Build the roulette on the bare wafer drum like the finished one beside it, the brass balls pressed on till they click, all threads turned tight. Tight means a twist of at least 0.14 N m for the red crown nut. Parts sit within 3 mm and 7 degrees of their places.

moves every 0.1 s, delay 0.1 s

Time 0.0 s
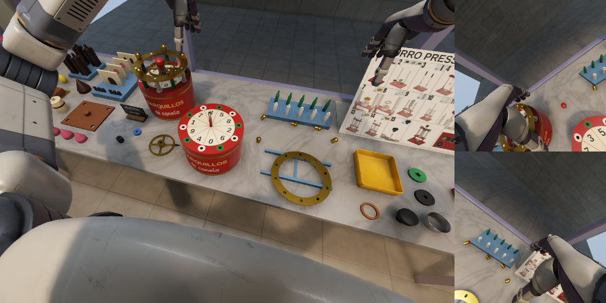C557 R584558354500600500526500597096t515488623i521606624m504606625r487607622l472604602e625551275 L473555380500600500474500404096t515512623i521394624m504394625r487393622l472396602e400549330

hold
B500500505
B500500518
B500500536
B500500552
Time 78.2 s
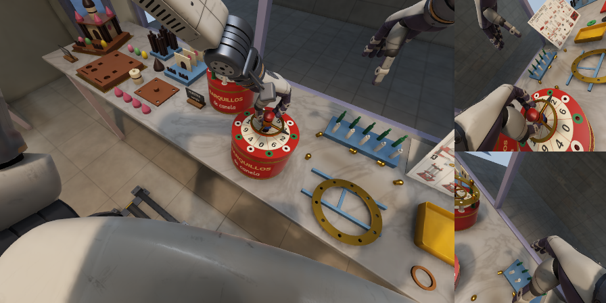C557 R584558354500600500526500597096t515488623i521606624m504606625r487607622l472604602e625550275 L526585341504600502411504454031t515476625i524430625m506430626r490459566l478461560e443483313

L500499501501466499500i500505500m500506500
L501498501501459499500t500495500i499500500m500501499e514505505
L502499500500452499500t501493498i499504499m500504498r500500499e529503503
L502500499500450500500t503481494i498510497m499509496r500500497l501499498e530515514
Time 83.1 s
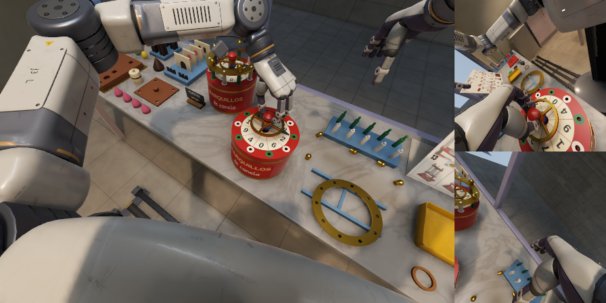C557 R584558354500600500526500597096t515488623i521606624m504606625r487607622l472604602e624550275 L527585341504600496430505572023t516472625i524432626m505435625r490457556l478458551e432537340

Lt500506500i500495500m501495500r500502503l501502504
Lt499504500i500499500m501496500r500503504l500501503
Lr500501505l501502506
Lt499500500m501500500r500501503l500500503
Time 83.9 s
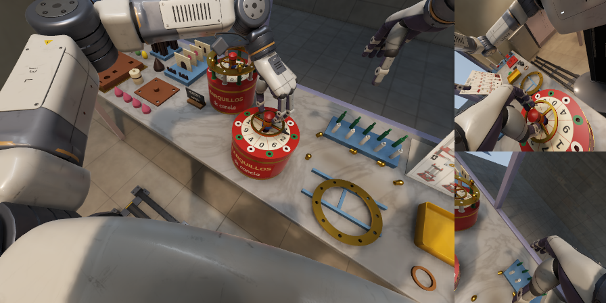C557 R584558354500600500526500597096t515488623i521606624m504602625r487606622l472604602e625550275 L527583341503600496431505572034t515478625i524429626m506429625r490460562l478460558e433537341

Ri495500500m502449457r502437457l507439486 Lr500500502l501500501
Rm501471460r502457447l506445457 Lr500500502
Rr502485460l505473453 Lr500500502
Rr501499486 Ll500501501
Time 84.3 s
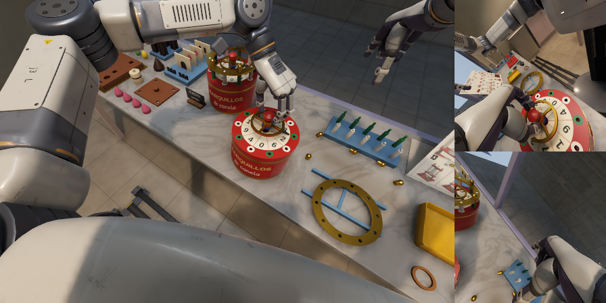C557 R584558354500600500526500597072t515488623i515605624m506544582r489540576l480538578e625550275 L527583341503600496431505572034t515478625i524429626m506429625r490460565l479460559e433537341

Rm501500494r500500498l500501493
Rr500500498l500500498
Rr500501497l500500498
Rr500500498l500500498
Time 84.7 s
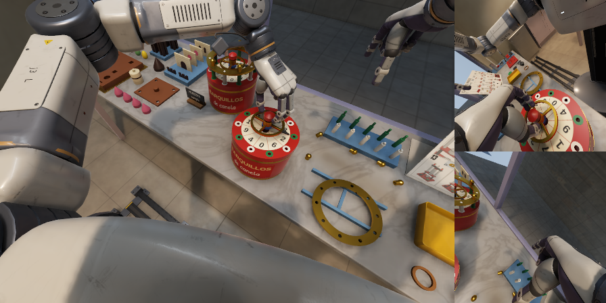C557 R584558354500600500526500597072t515488623i515605624m506544575r490540569l479539562e625550275 L527583341503600496431505572034t515478625i524429626m506429625r490460566l479461560e433537341

Rr500500498
R501502501t500505502i500490502r500500499 L500498500
R505510504500503500500t500512502i500483502 L499488500e500492499
R511520509501506500500t500511501i500484501 L496478503500498500500e495486497
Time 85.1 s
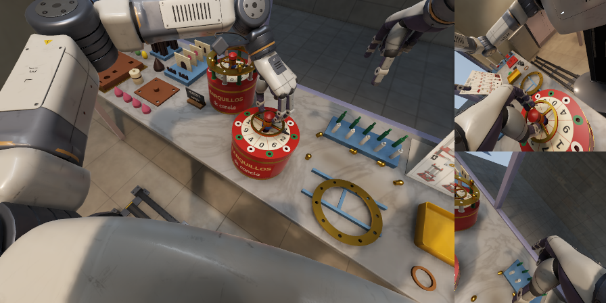C557 R585560355500600500527500596062t515493624i515596626m507544574r490540566l479539560e625551275 L526582341503600496431505572034t515478625i524429626m506429625r490460566l479461560e433535341

R518534516502509499500t500512500i500489500 L480477513501490501500e477485493
R524545521502512499500t500509500i500489500 L462481525501481501500e458489488
R527553525502513499500t500511500i500488500 L448486533501475501500e446492483
R527553526502514499500t500511500i500489500 L444489535501474501500e447494480
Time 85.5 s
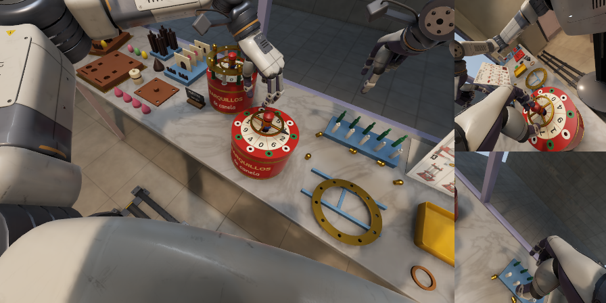C557 R593576363501600502542498591040t515506625i515580626m507544574r490540566l479539560e625558274 L513573350503600498417503555034t515478625i524429626m506429625r490460566l479461560e419530336

R529555526502515498500t500510500i500488500 L443490536501473502500e450495477
R528555525502515498500t500510500i500487500 L445490534500473502500e457497477
R526554523503513499500t500509500i500494500 L448491533500475502500e464497478
R522551520502511499500t500510500i500495500 L451491531501477502500
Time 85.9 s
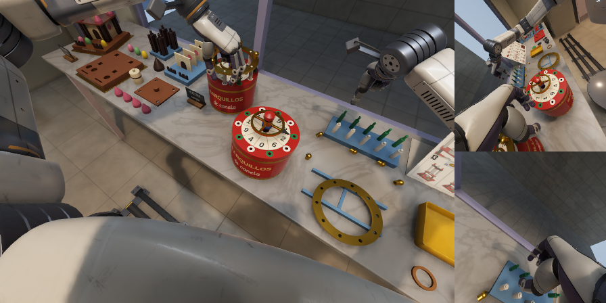C557 R605599373503600504559495581021t515519625i515566626m507544574r490540566l479539560e622567276 L490569364501600499402501520034t515478625i524429626m506429625r490460566l479461560e400529327

R514540513502507499500t500511500 L462493524501482501500
R506530506t501510498i502486497m500500499r500500499l500501499 L474495517501487501500
R502515502501501499500t500504500i500498500m499500500r499500500l500501500 L487497509500493501500
Rt500502500r500500501
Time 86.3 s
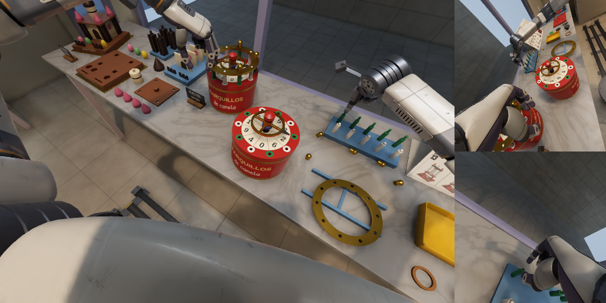C557 R609612377505600505564493576005t516530624i516558624m506544573r490540566l478539559e620572276 L479567372500600500400500500034t515478625i524429626m506429625r490460566l479461560e394529322

Ri499506501m500500501r500500501
hold
hold
hold
R500510499
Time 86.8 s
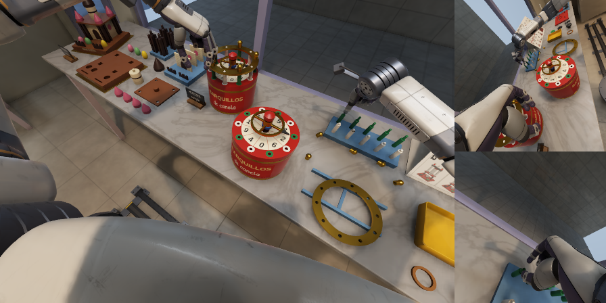C557 R609612377505600506564493576008t516530625i515563625m506544574r490540567l478540560e620572277 L478567372499600500400499500034t515478625i524429626m506429625r490460566l479461560e394529322

R499520499
R499526499
R500522500t499506500i500495500
R500513500
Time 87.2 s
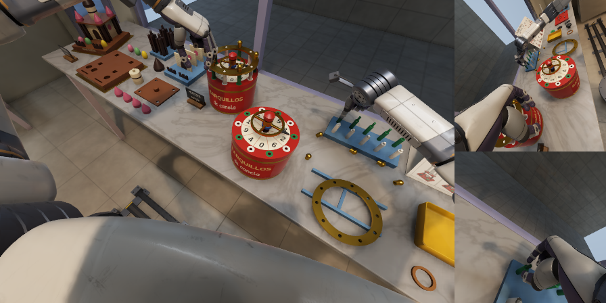C557 R609620377505600505564493576007t515531625i515563625m506544574r490540567l478540560e619576276 L478567372499600500400499500034t515478625i524429626m506429625r490460566l479461560e394529322

Rt499506500i500495500
Rt500501500i500499500
Rt501505498i501494498m500500499r500500499l501500499
Rt502510497i502490497m500500497r500500497l501500498
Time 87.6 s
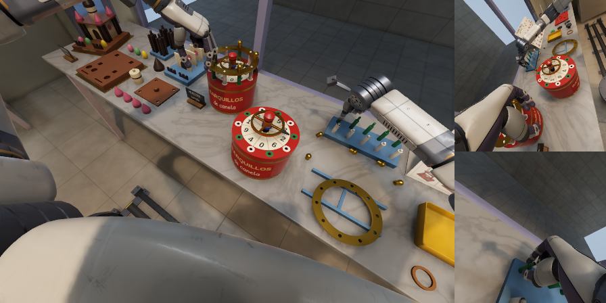C557 R609621377505600506564493576003t515534625i515560626m506544574r490540567l478540560e618577276 L478567372499600500400499500034t515478625i524429626m506429625r490460566l479461560e394529322

Rt502512496i502488496l501500497
Ri502489496m500500497r500500497
R500498500t501512496m500500497r500500497l501500498
R500487500m500500497r500500497l500500498
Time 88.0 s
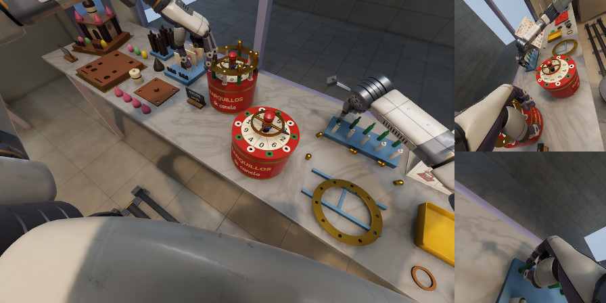C557 R609621377505600505564493576001t515535624i516559625m507544571r490540563l479540556e618576276 L478567372499600500400499500034t515478625i524429626m506429625r490460566l479461560e394529322

R497474499m500500497r500500497l500500498e504488501
R486460497500497501500e505482503
R474452495500493501500i501488496m500500497r500501497l500501498e504481504
R464447493500490500500e502481506
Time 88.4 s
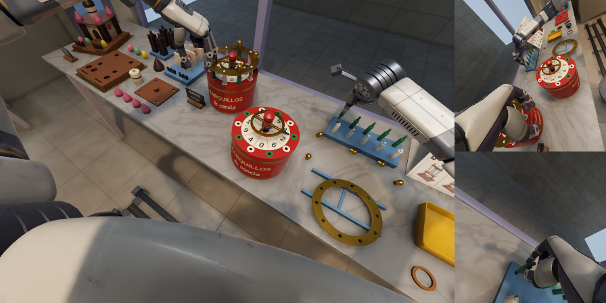C557 R603607376504600506561493579001t515535624i516559625m507544567r490540560l479540554e620570277 L478567372499600500400499500034t515478625i524429626m506429625r490460566l479461560e394529322

R459447492499489500500e499481509
R455449491499489500500m500500497r500501498l500501498e496481512
R452453491500488500500
R447461489500487500500
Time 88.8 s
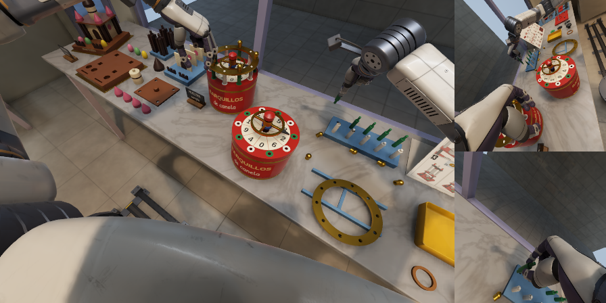C557 R586586372504600507547492588001t515535624i516559625m507544564r490541557l478541552e619563281 L478567372499600500400499500034t515478625i524429626m506429625r490460566l479461560e394529322

R441470488500486500500m500501499r499501499
R437482488499486500500
R434492488499486500500e481496520
R433499487500486501500e477499521
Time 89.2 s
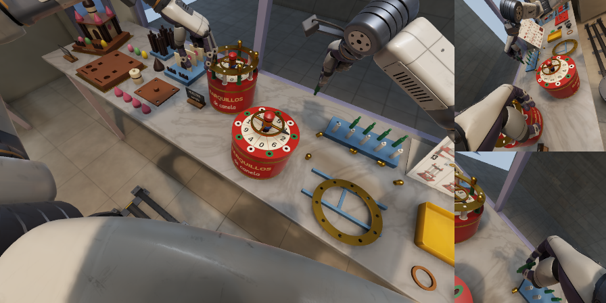C557 R560577367503600507529493595002t515535624i516559625m507545563r490542556l478542551e612560289 L478567372499600500400499500034t515478625i524429626m506429625r490460566l479461560e394529322

R433502487500486501500e475501521
R434506487499485500500e473503521
R435508487500484500500
R436510487500483500500 L500500500
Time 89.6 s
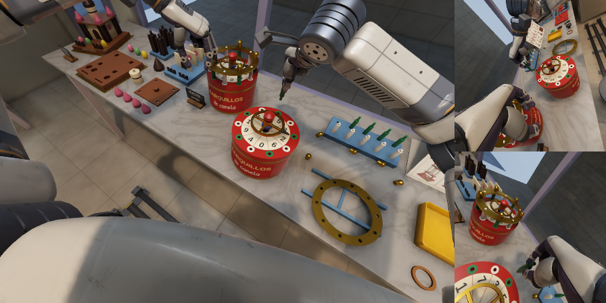C557 R532579361501600507508493599002t515535624i516559625m507545563r490542556l478542551e601561298 L478567372499600500400499500034t515478625i524429626m506429625r490460566l479461560e394529322

R443511489500485501500
R459515492500489501500
R478517496500494500500
R493512498
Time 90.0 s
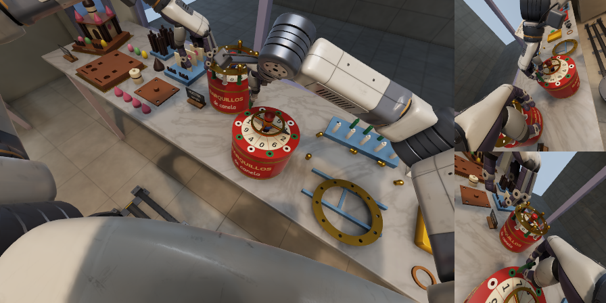C557 R515585358500600507492493599002t515535624i516559625m507545563r490542556l478542551e592564302 L479567372499600500400499500034t515478625i524429626m506429625r490460566l479461560e394529322

R499505499
R501500500500500501500
hold
R500500500
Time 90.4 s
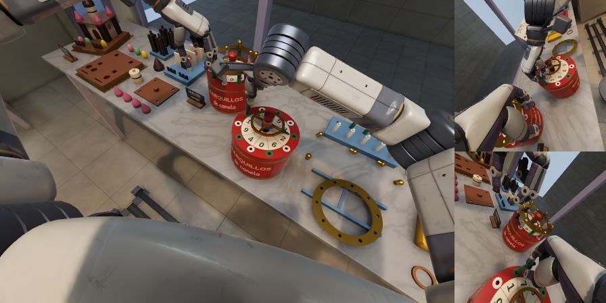C557 R515586358499600507491493599002t515535624i516559625m507545563r490542556l478542551e592565302 L478567372499600500400499500034t515478625i524429626m506429625r490460566l479461560e394529322

R500501500
R501503500
R501504500
R500506500
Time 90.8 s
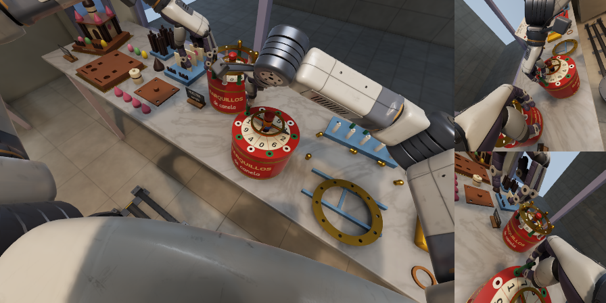C557 R515587358499600507491493599002t515535624i516559625m507545563r490542556l478542551e592566302 L478567372499600500400499500034t515478625i524429626m506429625r490460566l479461560e394529322

R500506500
R500506500
R500506500
R500507499
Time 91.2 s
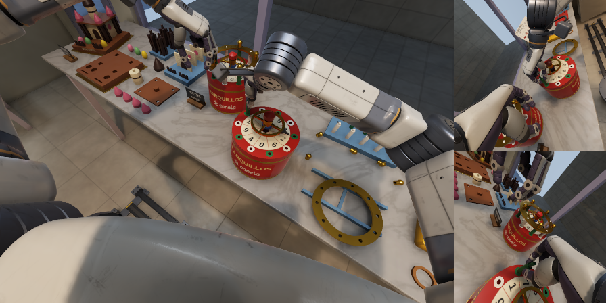C557 R515589358499600507492493599002t515535624i516559625m507545563r490542556l478542551e592567302 L478567372499600500400499500034t515478625i524429626m506429625r490460566l479461560e394529322

R500507500
R500504500
hold
R500501500
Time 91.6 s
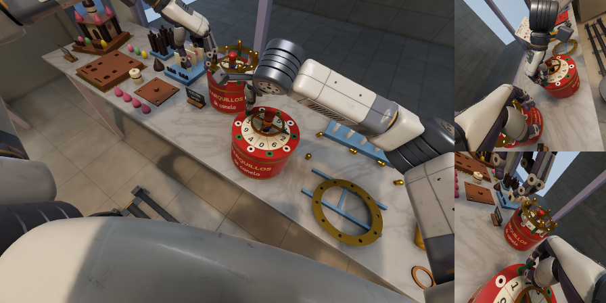C557 R515591358499600507491493599002t515535624i516559625m507545563r490542556l478542551e592568301 L478567372499600500400499500034t515478625i524429626m506429625r490460566l479461560e394529322

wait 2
R500500500t500506498i501494498
R500499500t500499500i500499500
R500498500t500498500i500502500
R500495500t500496500i499504500e501494501
